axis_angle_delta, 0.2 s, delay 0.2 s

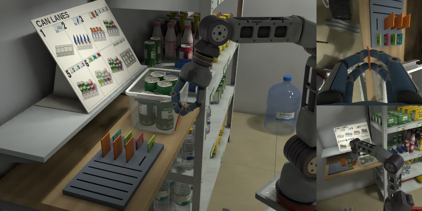R 731 -229 144, 32 -16 -93, 43 -86 29, 0, tips 19 -8 146, 18 7 146, -18 7 145, -18 -8 146. Base. Camera 1387 407 600, -59 -68 -44, -75 66 -1

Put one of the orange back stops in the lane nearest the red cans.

position: -11.2 -3.4 1.3; rotation: -0.15 0.60 0.78 1.1; thumb: 0.0 0.9 -0.4; index: 0.0 -1.2 -0.5; middle: 0.0 -1.2 -0.5; ring: 0.0 1.5 -0.7
base: 0.0 0.0 0.0
